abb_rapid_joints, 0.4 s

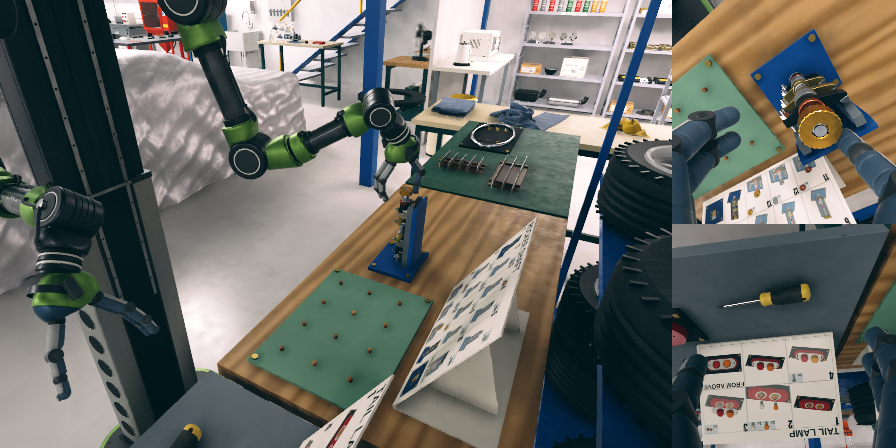R joints 0 -41 137 -44 -68 -70, 336 -288 1079, 57 0 -82, 0 100 0, 126, tips 0 -75 146, 12 74 147, -12 74 147. L joints 21 10 109 -19 -84 -153, 519 430 1119, 0 0 -100, 62 79 0, 78, tips 0 51 145, 12 -44 146, -12 -44 146. Torso joints 829. Base. Camera 875 -510 1581, -44 75 -49, 86 51 1
T_ROB_R: MoveAbsJ [-0.3,-41.2,137.2,-43.7,-68.3,-70.3], vmax, fine, tool0;
T_ROB_R: g_MoveTo 126.1;
T_ROB_R: Set_thumb [0.0,-74.9,145.6];
T_ROB_R: Set_index [11.5,73.7,146.7];
T_ROB_R: Set_middle [-11.5,73.7,146.7];
T_ROB_L: MoveAbsJ [21.1,10.2,109.2,-19.4,-83.7,-153.1], vmax, fine, tool0;
T_ROB_L: g_MoveTo 78.2;
T_ROB_L: Set_thumb [0.0,51.2,144.6];
T_ROB_L: Set_index [11.5,-44.3,146.3];
T_ROB_L: Set_middle [-11.5,-43.9,146.2];
Set_torso [829.1];
Set_base [0.0,0.0,0.0];

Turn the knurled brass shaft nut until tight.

T_ROB_R: MoveAbsJ [-0.4,-41.5,137.4,-43.8,-68.2,-70.1], vmax, fine, tool0;
T_ROB_R: Set_thumb [0.0,-74.8,145.6];
T_ROB_R: Set_index [11.5,73.6,146.8];
T_ROB_R: Set_middle [-11.5,73.6,146.8];
T_ROB_L: MoveAbsJ [18.5,6.3,114.3,-20.6,-85.4,-151.5], vmax, fine, tool0;
T_ROB_L: g_MoveTo 73.4;
T_ROB_L: Set_thumb [0.0,45.9,145.5];
T_ROB_L: Set_index [11.5,-44.2,146.4];
T_ROB_L: Set_middle [-11.5,-43.0,146.2];
Set_base [0.2,-0.1,0.0];
